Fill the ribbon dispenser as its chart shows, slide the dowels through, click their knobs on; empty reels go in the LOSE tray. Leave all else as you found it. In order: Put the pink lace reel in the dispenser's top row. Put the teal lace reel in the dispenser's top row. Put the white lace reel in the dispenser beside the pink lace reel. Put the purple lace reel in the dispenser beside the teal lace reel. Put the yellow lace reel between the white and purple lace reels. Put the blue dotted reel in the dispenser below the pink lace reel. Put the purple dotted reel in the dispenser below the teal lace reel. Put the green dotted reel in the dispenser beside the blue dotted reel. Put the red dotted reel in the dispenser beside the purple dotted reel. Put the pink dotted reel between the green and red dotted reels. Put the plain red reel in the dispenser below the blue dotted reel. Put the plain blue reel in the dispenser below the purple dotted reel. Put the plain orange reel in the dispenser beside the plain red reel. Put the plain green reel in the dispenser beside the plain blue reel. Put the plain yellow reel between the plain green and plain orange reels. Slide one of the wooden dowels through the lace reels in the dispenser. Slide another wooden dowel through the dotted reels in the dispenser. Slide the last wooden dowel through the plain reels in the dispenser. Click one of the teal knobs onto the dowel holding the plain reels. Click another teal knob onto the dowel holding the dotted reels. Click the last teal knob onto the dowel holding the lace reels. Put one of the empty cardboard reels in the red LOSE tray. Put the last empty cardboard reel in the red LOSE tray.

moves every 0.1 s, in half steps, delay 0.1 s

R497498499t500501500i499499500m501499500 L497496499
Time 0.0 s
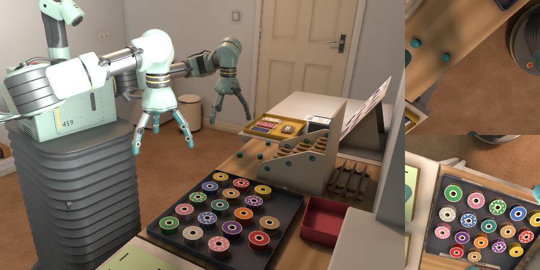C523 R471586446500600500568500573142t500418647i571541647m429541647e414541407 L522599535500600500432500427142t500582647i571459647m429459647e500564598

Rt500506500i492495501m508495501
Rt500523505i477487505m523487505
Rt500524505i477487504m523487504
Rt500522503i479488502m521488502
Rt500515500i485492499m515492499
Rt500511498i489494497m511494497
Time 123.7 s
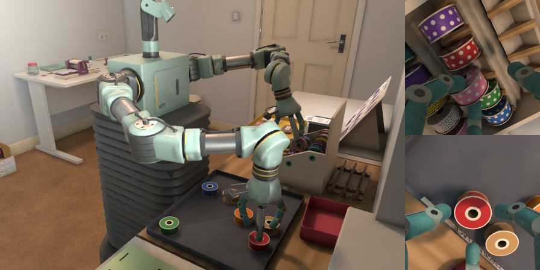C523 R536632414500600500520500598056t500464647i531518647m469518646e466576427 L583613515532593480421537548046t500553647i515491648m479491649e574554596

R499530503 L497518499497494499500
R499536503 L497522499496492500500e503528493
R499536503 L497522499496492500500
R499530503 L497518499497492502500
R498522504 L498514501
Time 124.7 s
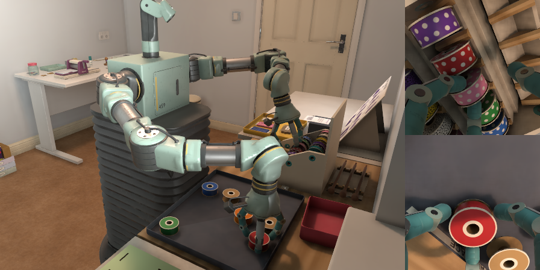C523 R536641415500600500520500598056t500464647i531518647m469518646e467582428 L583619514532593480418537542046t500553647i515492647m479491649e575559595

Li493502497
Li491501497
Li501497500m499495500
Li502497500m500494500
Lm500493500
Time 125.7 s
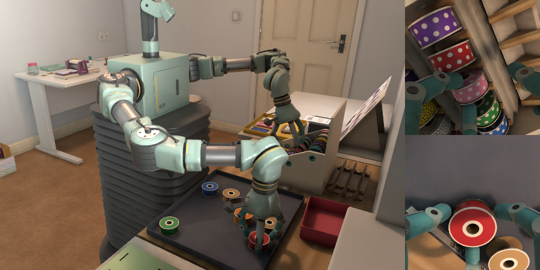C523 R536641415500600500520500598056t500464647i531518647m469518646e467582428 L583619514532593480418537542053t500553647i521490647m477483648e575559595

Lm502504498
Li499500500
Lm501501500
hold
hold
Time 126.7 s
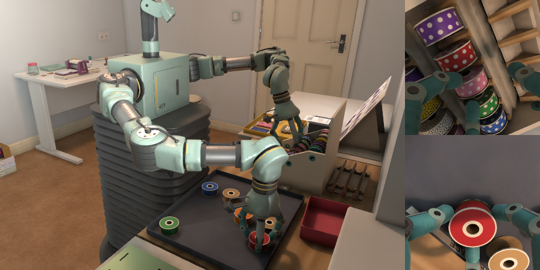C523 R536641415500600500520500598051t500467647i529517647m471517647e467582427 L582615515532593480417537542051t500553647i521490647m479488647e575557596

R499450510502500499500t500510496i486492494m513492495 L451438497482502509500i500498500
R500432531507502496500t500512496i485491494m514492495 L437454490473502514500
R501422556515502491500i486492495 L427466484468504517500
R503424592527504486500i487492495 L422476480464504522500
R505430622533504482500 L419480479463504523500
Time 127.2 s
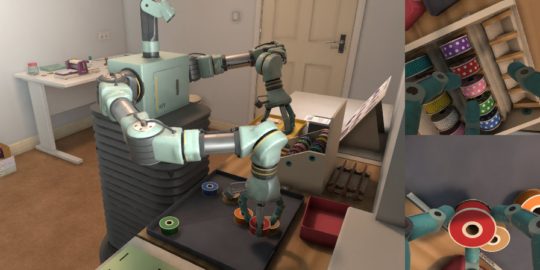C523 R537630420503600505521495598048t500468646i527516646m471516646e465577426 L571605512524591466415537538051t500553647i521488647m479488647e574552600

R505438645540504477500 L418482478461504524500
R506442654542504476500 L418482478460504523500
R506444661544504475500 L417482476460504523500i500500499
R507444663546506476500 L418482478462504521500
R507446663546506476500 L420484477462504521500
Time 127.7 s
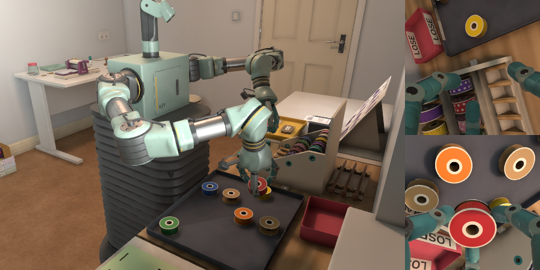C523 R538620446517595527521470593048t500468646i527516646m471516646e459576423 L556602507511582444411533531051t500553647i521488647m479488647e575559605

R506446661546504476500 L424488476463504520500
R506450654544504475500 L434494473469504519500
R505452641540504477500 L449504471476504515500
R504462613532504483500 L466514467
R501472582523502488500 L482520467
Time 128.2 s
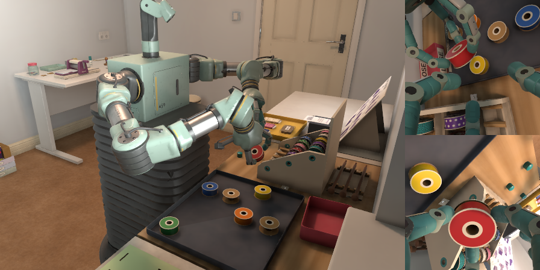C523 R541609480533577554516439577048t500468646i527516646m471516646e458582424 L541600501499567426407527527051t500553647i521488646m479488647e575569606

R501482547514500492500 L490518473497500502500
R499490524509500495500 L495514480
L495508489
hold
R498498501
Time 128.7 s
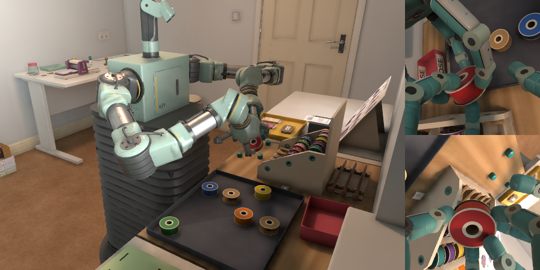C523 R541606488537571560514432572048t500468646i527516646m471516646e459586425 L540604496497566425407526526051t500553647i521488646m479488647e575574601

hold
Ri487491495m514494495
hold
Li497502501m503502501
hold
hold
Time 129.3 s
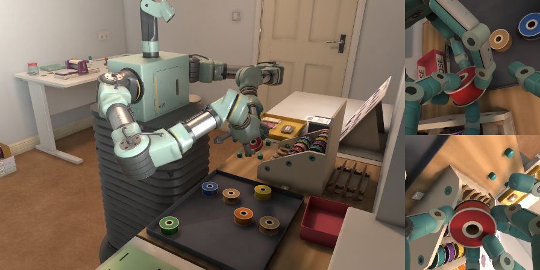C523 R541606488537570560514431572048t500468646i528516646m472516646e459586425 L540604496497566425407526526051t500553647i521488646m479488647e575574601

Li496502501m504502500
Lm505502500
Li496501500
Li493502498m507502498
Li492502497m508502497
Li491501497
Ri486493495m512492495 Lm509501497
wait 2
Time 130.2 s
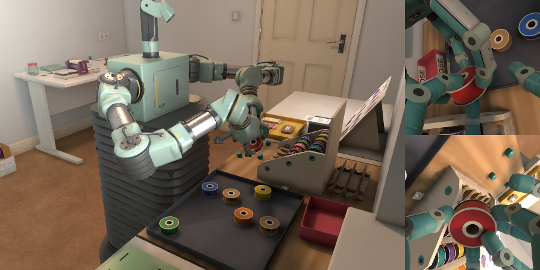C523 R541606488537571560514432572048t500468646i528516646m472516646e459586425 L540604496497566425407526526046t500553647i518490649m482490648e575574601

Rt500506498i493496498m507496498
Rt500501500i500499500m501500500
Rt500499500i501501500m499501500
Rt500498500i502501500m498502500
Rt500498500m498501500
Ri501501500
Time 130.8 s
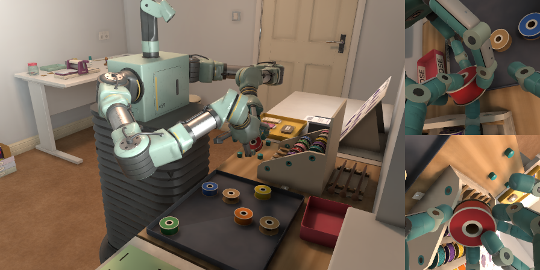C523 R541606488537570560514431572054t500465647i531517647m470518646e459586425 L539604496497566425407526526046t500553647i518490649m482490648e575574601

R496494498m500499500
R492488491m501500500
R484478482498500501500 L501500506
R475468471497502502500m499500500 L505502511502500496500
R463472467493506507500t500499500 L518506529511500491500
R454488467485510514500m498500501 L537510552526500484500
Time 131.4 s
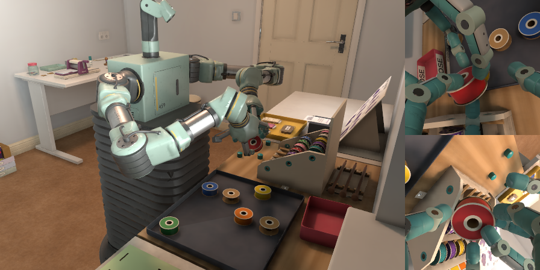C523 R539604486537571560514432572054t500464647i531517647m470518646e457584423 L540604496498566425407526526046t500553647i518490649m482490648e575574601

R445512475479516520500i501501500 L559514581541500475500
R440536483472520527500 L580516606554500466500
R437552490470522531500 L592518622565500460500
R435560493466524533500 L598518632570500457500
R436564495466524533500 L598520632571498456500
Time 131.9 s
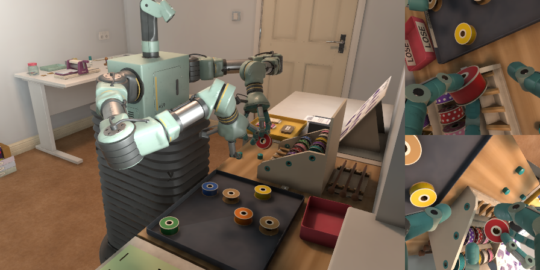C523 R530606481533581548528443577057t500464647i532518647m468518647e451576420 L550608510508581441412533533046t500553647i518490649m482490648e575562609

R436564495466524533500 L596522629570498457500
R436564495466524533500 L587526611563498461500e494468499
R436564495465526535500 L573534584549500469500
R439564496466524533500 L556540552534500479500
R443560495468524532500 L539548525520500487500
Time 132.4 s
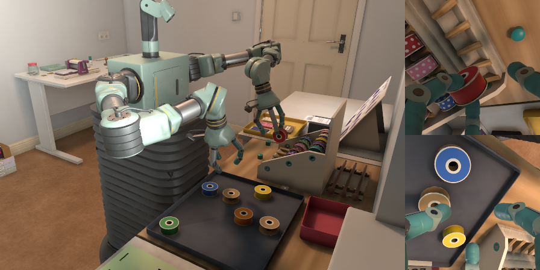C523 R516621479517596520553474581057t500464647i532518647m468518647e453570421 L571614537535592484422538550046t500553647i518490649m482490648e573552612

R450550496472520527500 L525544506
R460538496479516520500 L515534498
R475524497487510513500 L507522496
R485512498
hold
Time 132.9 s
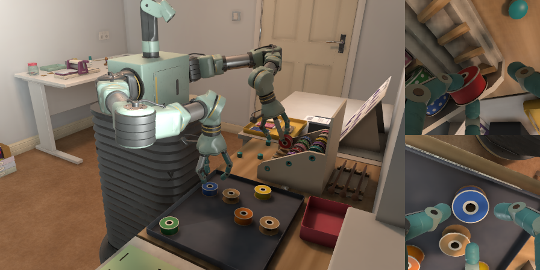C523 R506631477501600501566498575057t500464647i532518647m468518647e460566423 L577622540540592493424537554046t500553647i518490649m482490648e574557610

R496498500498500501500
hold
hold
R498498501
R498500501 L498498501
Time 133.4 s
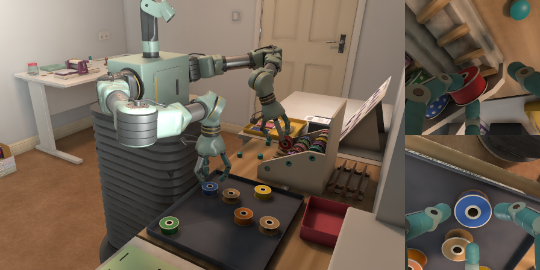C523 R506631477500600500567500575057t500464647i532518647m468518647e461566424 L577623540540592493424537554046t500553647i518490649m482490648e574557610

R498506501 L498502501
R498514501 L498508501
R498526501e503532501 L498514501e502510496
R498534501e501540502 L498520501e502520496
R498540501 L497524499
R497536502 L497522499
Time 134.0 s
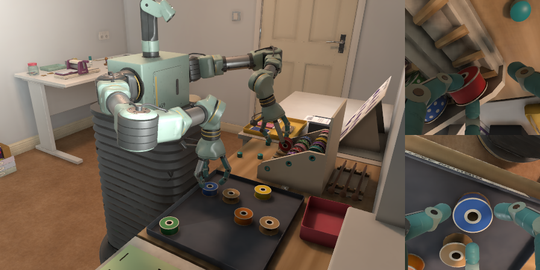C523 R506635477500600500567500575057t500464647i532518647m468518647e461569424 L577625540540591493424537554046t500553647i518490649m482490648e574559610

R497528502 L497516499
R498518501
L498504501
L498500501
hold
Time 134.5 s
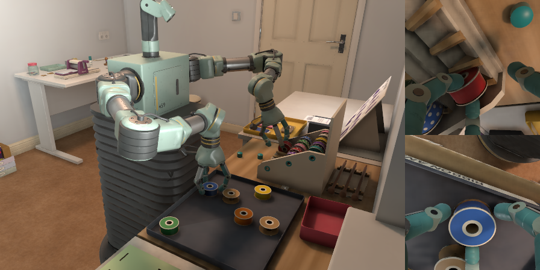C523 R506641477500600500567500575057t500464647i532518647m468518647e461574424 L577629539540592493424537554046t500553647i518490649m482490648e574562610

R498498501
hold
hold
Li503498500m497498500
Li504498500m496498500
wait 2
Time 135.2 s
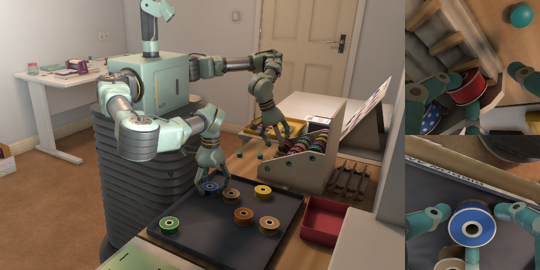C523 R506641477500600500567500575057t500464647i532518647m468518647e461574424 L577629540540592493424537554050t500553647i521489649m480489648e574562610

Li500500499m500500499
Li500500499m500500499
Li500499499
Li500499499m500499499
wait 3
Rt500505500i496498500m504498500 L496488500
Ri495498500m505498500 L491476501
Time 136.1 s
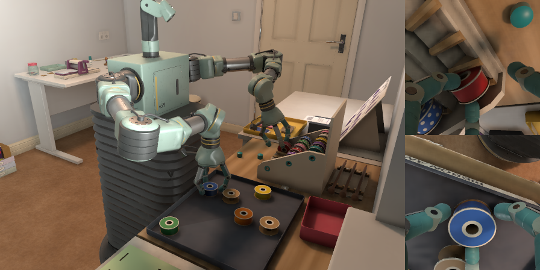C523 R506641477500600500567500575057t500464647i532518647m468518647e461574424 L577629540540592493424537554051t500553647i521488647m479488647e574562610

R498494501t500505500i495498500m505498500 L483454499497500502500
R498488501t500501499i499499499m502499499 L474434492493500504500
R499470503t500505498i494496497m507495497 L456422475481500512500
R504450502503498498500t500510497i488493496m512492495 L439422455468500520500
R519428507511492491500t500512496i485492495m515491494 L422428431452500529500
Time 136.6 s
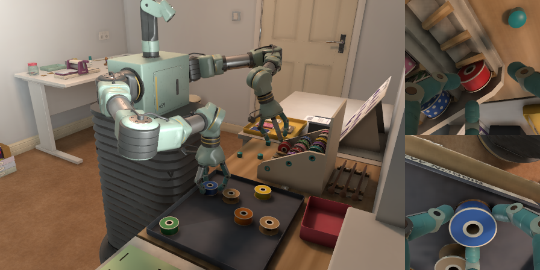C523 R506640477500600500567500575050t500467646i529517646m471517647e461573424 L574620538538592489423538552051t500553647i521488647m479488647e574556610

R538414512519486481500m514492495 L410434412442500536500
R565408521532476468500 L402440398435500540500
R587410526543468459500t500511497i487492496 L399442393432500542500
R602414528551464450500 L400446392430502543500
R611416528553462446500e489578502 L404450395434502541500
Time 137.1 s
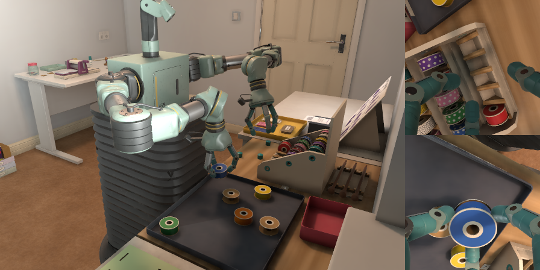C523 R515624480513598516557480580048t500468646i528516646m472516646e457569422 L556608520517588455415536538051t500553647i521488647m479488647e574557611

R608420527553462446500 L419464407444502535500
R601428527548464449500 L435480418456502527500
R581442521539472460500 L458500436471502518500
R559458515529480470500 L477512451
R534474509 L489516467493500504500
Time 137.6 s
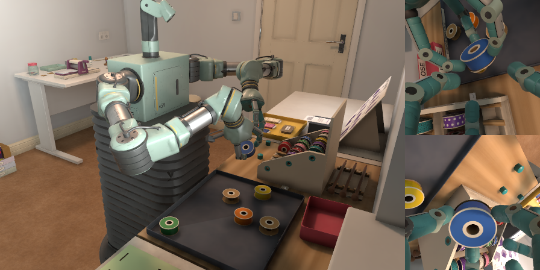C523 R536609487534578553523439576048t500468646i528516646m472516646e458583424 L541601501499568427408527527051t500553647i521488647m479488647e575569605

R514488508508494490500 L494514478
L495508489
hold
hold
hold
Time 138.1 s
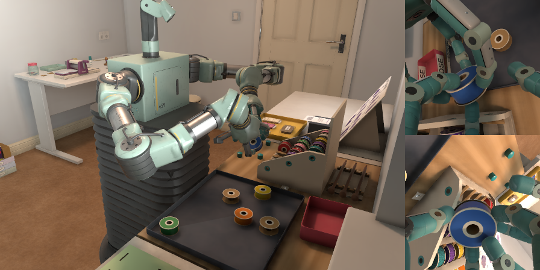C523 R541606488537571560514432572048t500468646i528516646m472516646e459587425 L540604496497566425407526526051t500553647i521488647m479488647e575573601

Li497502501m503502501
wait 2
Li495503499m504503500
Li495503499m504503499
Li494503498m505503499
hold
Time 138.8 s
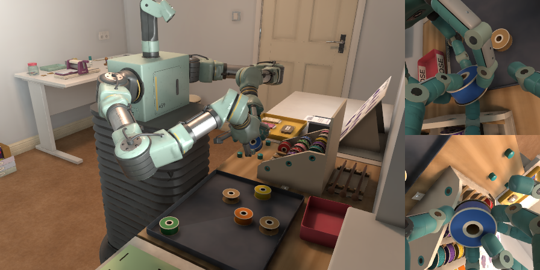C523 R541606488537571560514432572048t500468646i528516646m472516646e459587425 L540604496497566425407526526047t500553647i518490648m481490648e575573601

R500496500
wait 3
Rt500506498i492496498m506496498
Rt500501500i499500500m500499500
Rt500498500i501501500m499501500
Rt500497500i502501500m498501500
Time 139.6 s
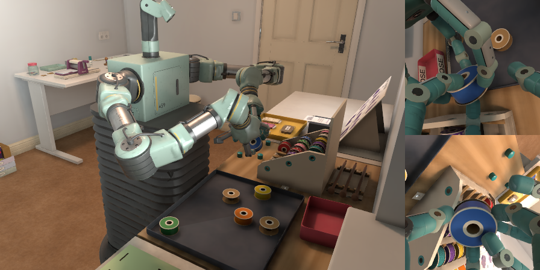C523 R541606488537571560514432572050t500468646i530516647m472517646e459587425 L540604496498566425407526526047t500553647i518490648m481490649e575573601

Rm498501500
Ri501501500
R494494499
R491488494
R485478479498500501500 L499500503
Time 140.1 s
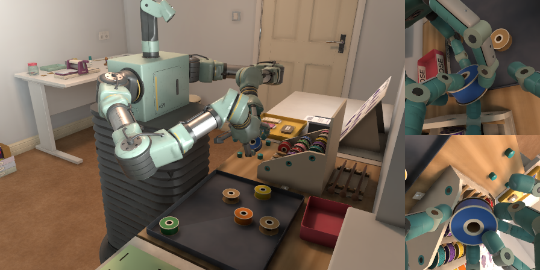C523 R541606488537571560514432572056t500465646i532518647m470518646e459587425 L540604496497566425407526526046t500553647i518491648m481491649e575573601

R478470464497500502500 L504502507503500498500
R474474446490500506500 L512508516510500494500
R471494431480500513500i499500500m499500500 L523514526522500486500
R473520418469500519500t500499500 L534520536535500476500
R478546410461500524500m499500500 L543524544548500468500
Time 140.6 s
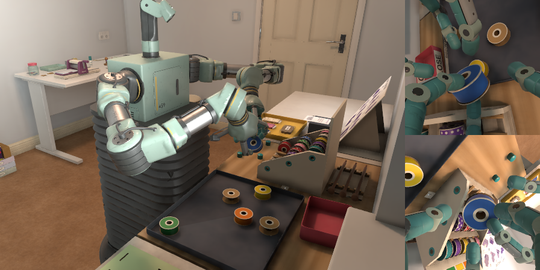C523 R537602480535575557516436575056t500465646i532518647m470518646e455581422 L541605498499569428408528528046t500553647i518491648m481491649e575572601

R479564405456500527500 L550526547556500465500
R481574404454500528500 L550528547560500463500
R482576403452500529500 L549532541554500466500
R482578403451500531500 L542538530543500474500
R482576406452500529500 L535544518529498482500
